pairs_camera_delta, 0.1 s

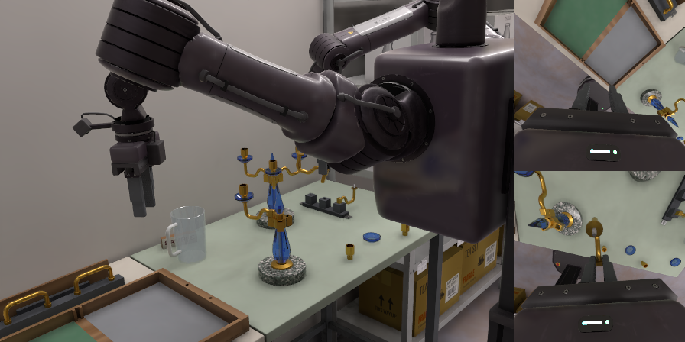R 165 -7 1288, 6 95 32, 45 -31 84, 12. L -197 59 921, 6 95 31, 15 -31 94, 35. Base. Camera 638, -6 -95 -30

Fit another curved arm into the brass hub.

R: position x=-21 y=-1 z=-19 rotation rx=+0.8 ry=-13.3 rz=-4.5 grip=-4 | L: position x=+0 y=+0 z=-1 rotation rx=+0.1 ry=+0.0 rz=+0.0 | base forward=+0 left=+0 turn_left=+0.0
